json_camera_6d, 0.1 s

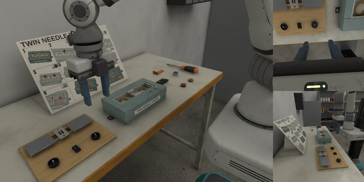R -110 15 518, 4 87 49, 68 -39 63, 52. Base. Camera 1229, -4 -87 -49
{"arm": {"position": [-0.110, 0.015, 0.518], "rotation": [-0.735, -0.309, 0.604, 0.677, -0.388, 0.625], "gripper": 0.052}, "base": [0.000, 0.000, 0.000]}

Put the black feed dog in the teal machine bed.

{"arm": {"position": [-0.144, 0.055, 0.519], "rotation": [-0.732, -0.308, 0.607, 0.680, -0.382, 0.626], "gripper": 0.028}, "base": [0.000, 0.000, 0.000]}
